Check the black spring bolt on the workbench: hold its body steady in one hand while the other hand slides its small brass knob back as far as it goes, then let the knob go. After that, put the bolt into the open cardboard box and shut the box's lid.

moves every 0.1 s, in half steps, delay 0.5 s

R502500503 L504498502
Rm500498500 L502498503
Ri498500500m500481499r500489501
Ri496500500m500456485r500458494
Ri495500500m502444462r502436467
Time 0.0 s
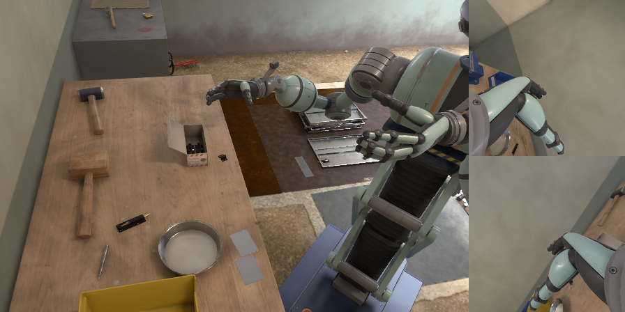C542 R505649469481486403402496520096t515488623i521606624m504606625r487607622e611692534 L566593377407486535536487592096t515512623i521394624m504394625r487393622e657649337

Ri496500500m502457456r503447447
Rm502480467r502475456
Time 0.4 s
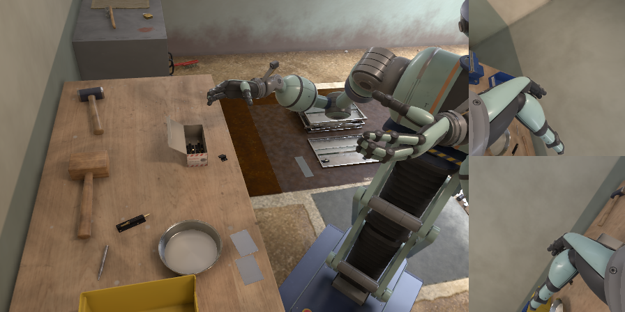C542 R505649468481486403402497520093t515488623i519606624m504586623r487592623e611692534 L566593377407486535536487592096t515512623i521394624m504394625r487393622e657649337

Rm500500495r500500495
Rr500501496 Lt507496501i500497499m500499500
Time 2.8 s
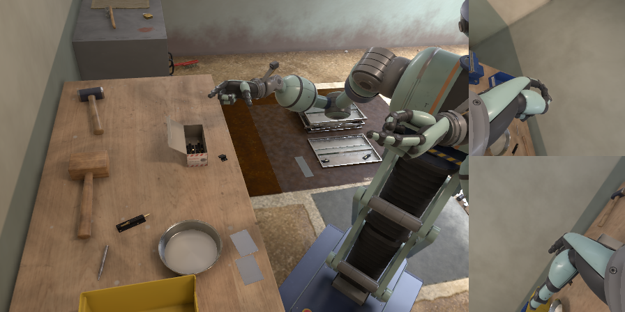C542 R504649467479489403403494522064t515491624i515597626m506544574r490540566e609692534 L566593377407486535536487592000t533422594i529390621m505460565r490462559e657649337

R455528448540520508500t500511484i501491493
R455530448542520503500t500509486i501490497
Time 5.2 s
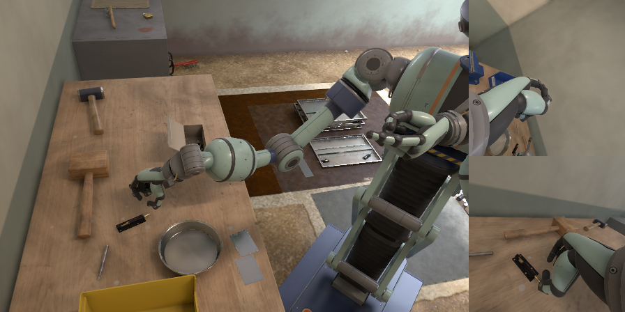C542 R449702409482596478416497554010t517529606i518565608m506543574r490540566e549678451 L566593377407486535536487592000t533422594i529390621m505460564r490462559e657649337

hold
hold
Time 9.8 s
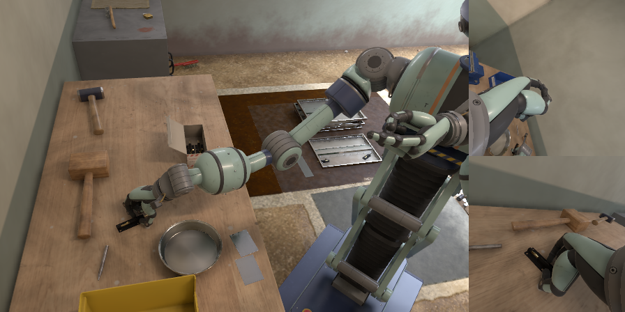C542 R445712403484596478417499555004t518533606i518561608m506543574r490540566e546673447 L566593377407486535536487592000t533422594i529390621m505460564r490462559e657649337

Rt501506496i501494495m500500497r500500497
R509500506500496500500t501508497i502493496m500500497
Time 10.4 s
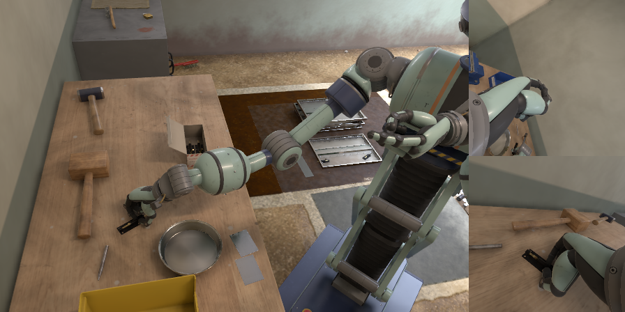C542 R445712403484596478417498555001t518534605i519557607m506543573r490540565e546673447 L566593377407486535536487592000t533422594i529390621m505460564r490462559e657649337

R562500540516442495500m500500497 L492514510495506496500
R558500538517442497500 L482532513488512491500
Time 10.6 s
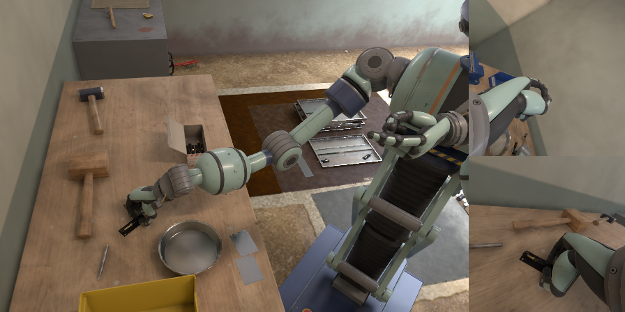C542 R447712404485596478414498551000t518535605i520556607m506543571r490540563e547675448 L566593377407486535536487592000t533422594i529390621m505460564r490462559e657649337

R557498536518442499500m500500497r500501497 L473550514483516487500
R557496533516442500500 L468562517479520485500e532510488
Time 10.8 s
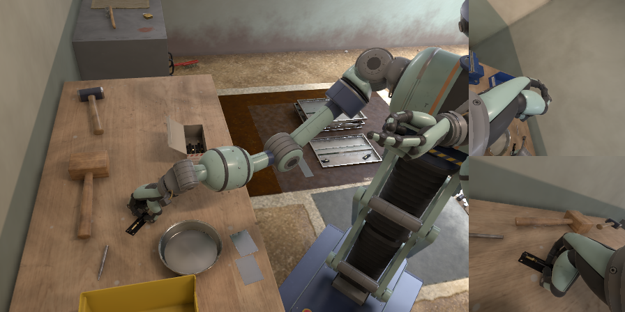C542 R451712407489597480408498538000t518535606i520556608m506543569r490540561e550681454 L566593377407486535536487592000t533422594i529390621m505460564r490462559e657649337

R554494528517442501500 L464568522476522484500e529502487
R553492526515442502500m500501498r500501499 L465566523476522484500e522498489
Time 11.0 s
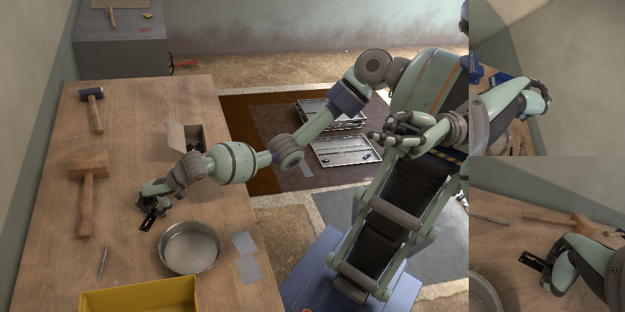C542 R458712411495599484402498518000t518535606i520556608m506543567r490540559e553687461 L565594378408487536538488592000t533422594i529390621m505460564r490462559e657649337

R551492523508442502500 L465568523477522481500e514494492
R549494519502442499500 L464568522477522481500e508484490
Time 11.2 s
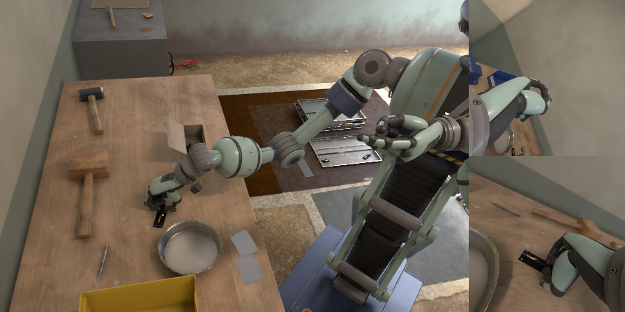C542 R464712415498599490400497497000t518535606i520556608m506543566r490540559e555690469 L562600379410494542543492590000t533422594i529390621m505460564r490462559e659651336

R549494515499440498500 L464568522476522484500e504478491
R548496510499440498500 L463570524476522484500
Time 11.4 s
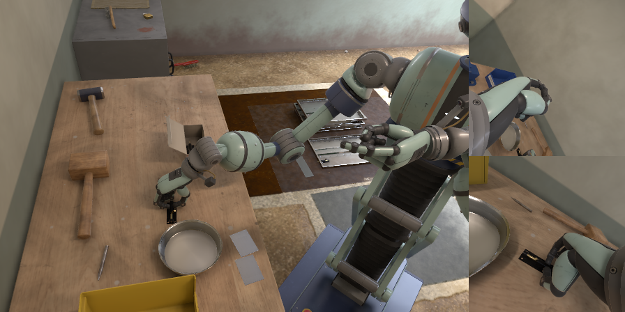C542 R469712418499600495403497476000t518535606i520556608m506543564r490541557e556692476 L558608381413503550549497587000t533422594i529390621m505460564r490462559e662651335

R546496507500440500500 L465570528475524482500
R544498504500440500500 L468570531475524482500
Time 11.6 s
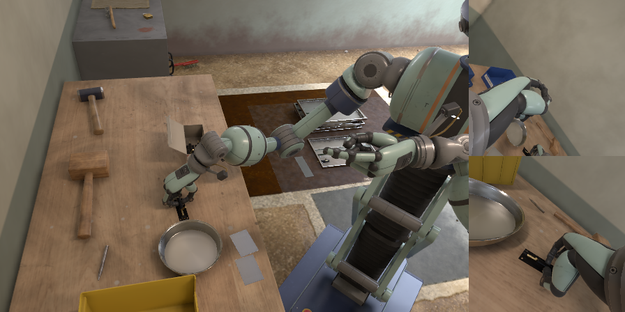C542 R475711421498600499410498456000t518535606i520556608m506544563r490542556e557693484 L555615384418513556556501583000t533422594i529390621m505460564r490462559e663650335

R541498498499440498500 L470574532477522481500
R539500495499440498500 L470580535477522481500e470470509
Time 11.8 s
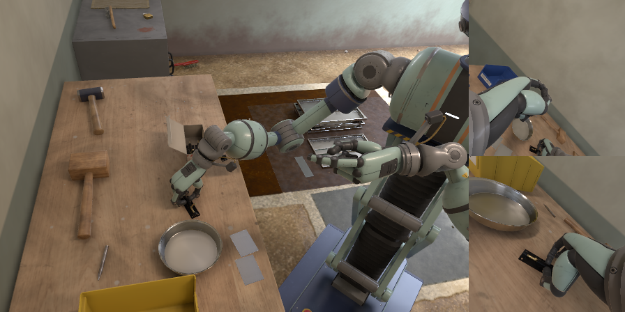C542 R480711422499600499422498437000t518535606i520556608m506544563r490542556e557693490 L551623386424523561563504577000t533422594i529390621m505460564r490462559e663648334

R537502492499442498500 L472580538476522484500e465468512
R536504490499440498500 L475584541475522482500e459472518
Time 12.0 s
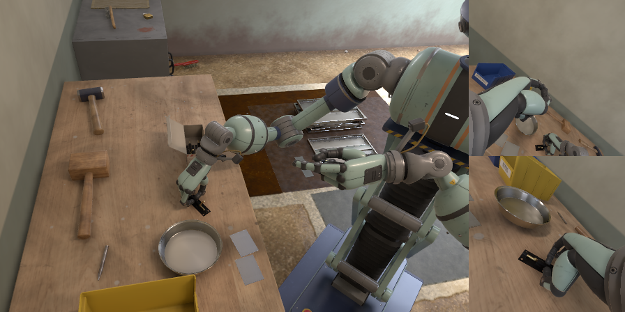C542 R484711423499600499438498422000t518535606i520556608m506544563r490542556e557692495 L547631389431533565570507571000t533422594i529390621m505460564r490462559e662645334

R534504486500442500500 L480588545477520481500e455476522
R531504486500442500500 L482588551476522484500e451476527
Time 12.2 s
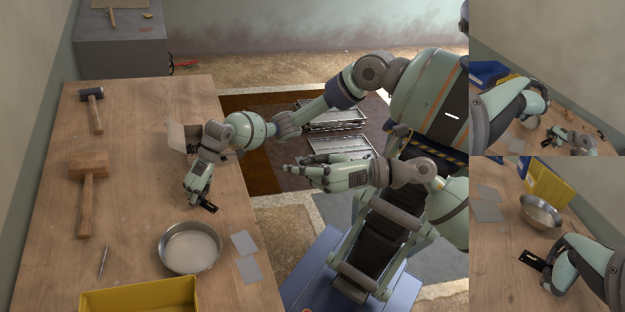C542 R489711422499600499457498410000t518535606i520556608m506544563r490542556e556690498 L544640392439543567576507564000t533422594i529390621m505460564r490462559e659643334

R525504487500452500500 L484590552476522484500
R518504491499464498500 L486590550478520483500
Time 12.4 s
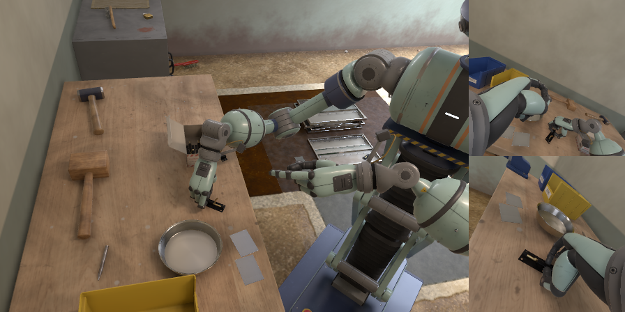C542 R493711421499600498477498403000t518535606i520556608m506544563r490542556e554688499 L541649396448552568582508557000t533422594i529390621m505460564r490462559e655640335

R511504495499480498500 L487584548479518485500
R507508500 L485580544481516488500
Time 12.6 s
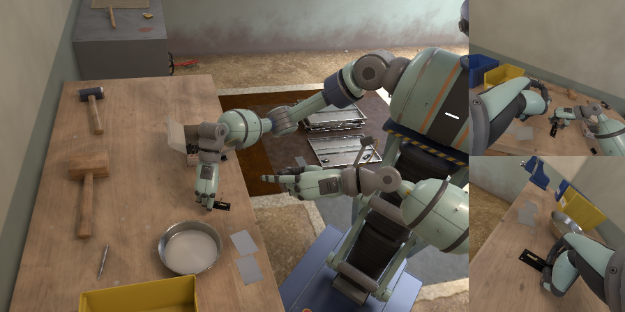C542 R496712420500600498499498400000t518535606i520556608m506544563r490542556e552687499 L539659401457561567587507549000t533422594i529390621m505460564r490462559e651637338

R504510502 L481574537485514490500e460540550
R504512502502502499500 L478570530489510490500e468562552
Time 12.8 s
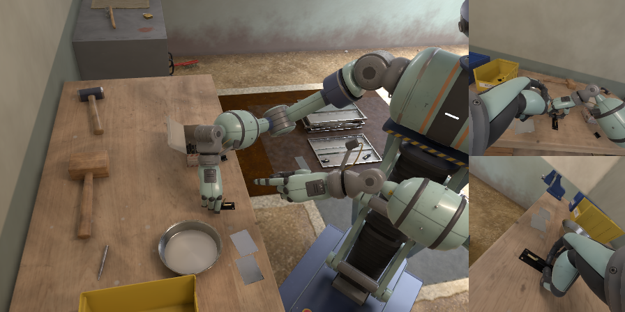C542 R499712418500600498518498402000t518535606i520556608m506544563r490542556e549685497 L537669406466569564591506541000t533422594i529390621m505460564r490462559e646636341

R502516503 L472564519494506494500e475570552
R502518503t502509496m500501500r500501500 L468558510496502498500e478558548
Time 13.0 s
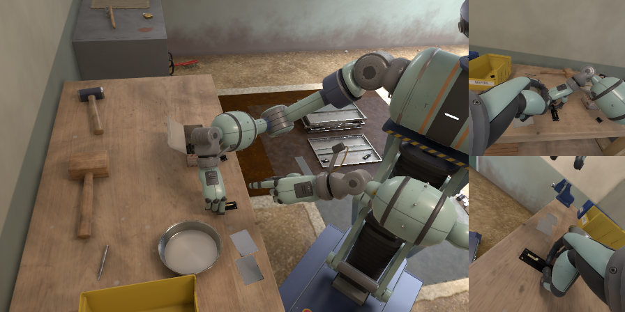C542 R500712417501600498527498404000t518535606i520556608m506544563r490542556e548684495 L535679411475575561594503534000t533422594i529390621m505460564r490462559e640636346

R502520503 L471548506
R502522503 L476534503
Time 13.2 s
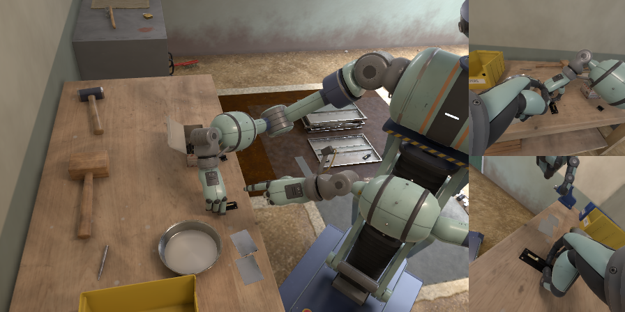C542 R500712417501600497527497404000t518535606i520556608m506544563r490542556e548684495 L533687414481580557596502529000t533422594i529390621m505460564r490462559e636639350

L487520501
L497506502500500500500
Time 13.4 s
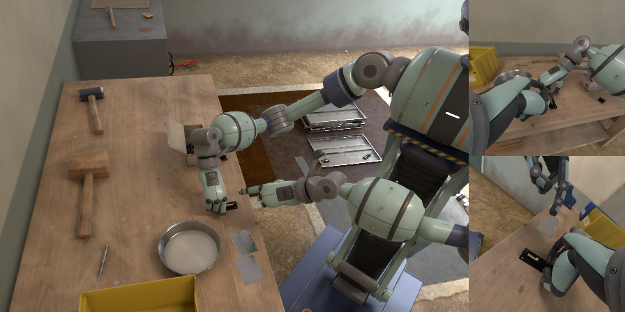C542 R500712417501600498527498404000t518535606i520556607m506544563r490542556e548684495 L530694416485581556596500526000t533422594i529390621m505460564r490462559e634646356

hold
L502500503
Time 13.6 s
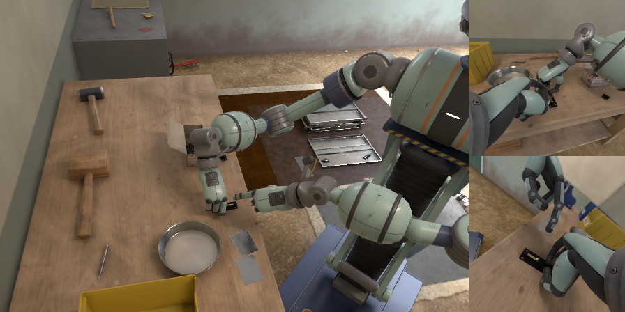C542 R500712417501600498527497404001t518535605i520556607m506545563r490543556e548684495 L527699417485582556597500526000t533422594i529390621m505460564r490462559e632650360

hold
hold
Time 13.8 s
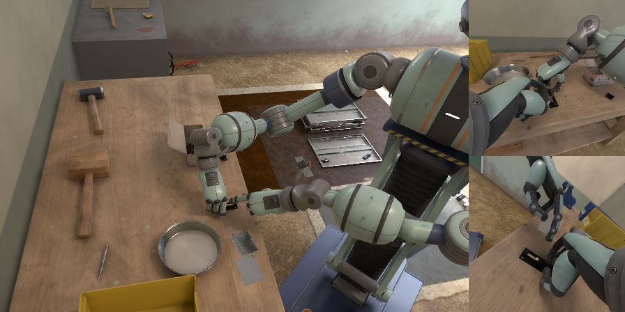C542 R500713417501600497527497404001t518535605i520556607m506545563r490543556e548684495 L525702417485582555597500526000t533422594i529390621m505460564r490462559e631651362

hold
L500502504
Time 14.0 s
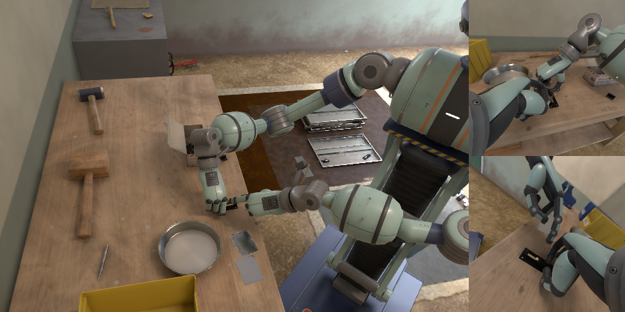C542 R500713417501600497527497404001t518535605i520556607m506545563r490543556e548684495 L525702417485582555597500526000t533422594i529390621m505460564r490462559e631651362

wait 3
L494514520
L482526536500498500500
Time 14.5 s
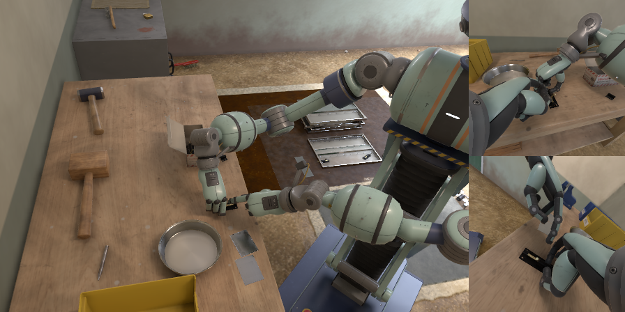C542 R500713417501600497527497404001t518535605i520556607m506545563r490543556e548684495 L525702417485582555597500526000t533422594i529390621m505460564r490462559e631651362

L481528535e482530551
L486522520e492530540
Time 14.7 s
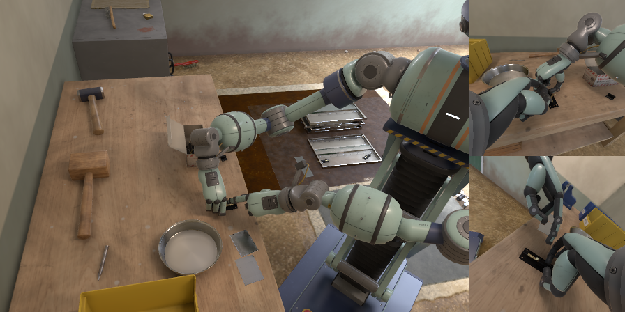C542 R500713417501600497527497404001t518535605i520556607m506545563r490543556e548684495 L525702417485582555597500526000t533422594i529390621m505460564r490462559e630651362

L494522513
L497520511
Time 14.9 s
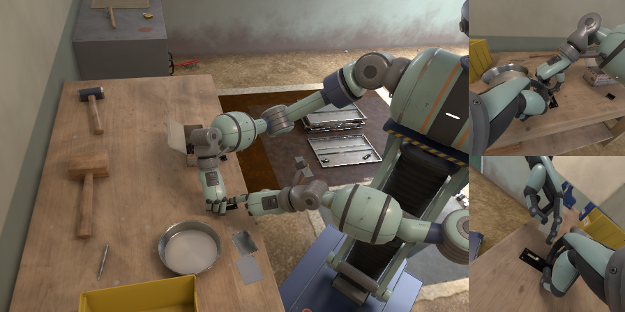C542 R500713417501600498527497404001t518535605i520556607m506545563r490543556e548684495 L524703418485582555597500526000t533422594i529390621m505460564r490462559e630652363

L499516510i500501501
L502514511
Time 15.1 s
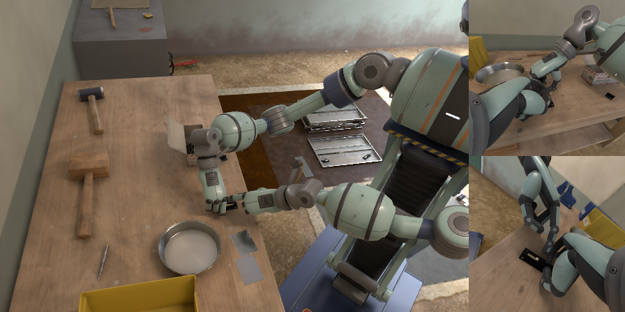C542 R500713417501600497527497404001t518535605i520556607m506545563r490543556e548684495 L522706422485582555596500527000t533422594i529390621m505460564r490462559e628655368

L505512509
L510510505
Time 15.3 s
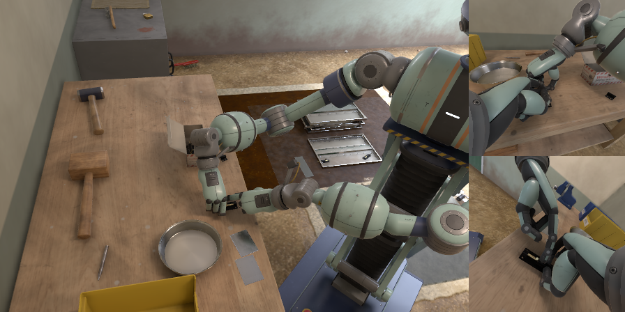C542 R500713417501600497527497404001t518535605i520556607m506545563r490543556e548684495 L521708423485582556596500527000t533422594i529390621m505460564r490462559e628657371

L516508507
L520506506i499505502
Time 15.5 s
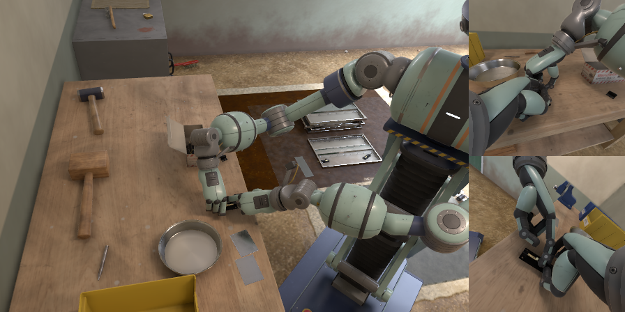C542 R500713417501600497527497404001t518535605i520556607m506545563r490543556e548684495 L520710424484582555596500527000t533422594i529389621m505460564r490462559e627658373

L521506508i498506503
L520506506
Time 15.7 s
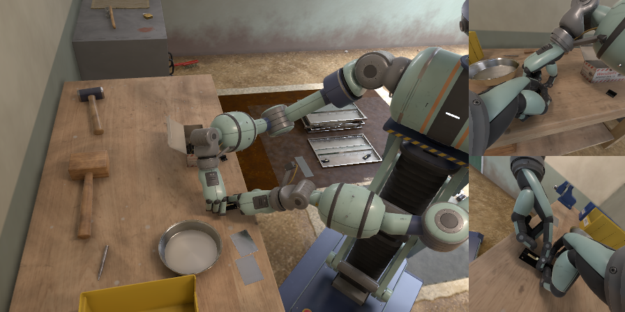C542 R500713417501600497527497404001t518535605i520556607m506545563r490543556e548684495 L520711425484582555596500527000t533422594i529388621m505460564r490462559e627659373

L520506506
L521506508i497509504
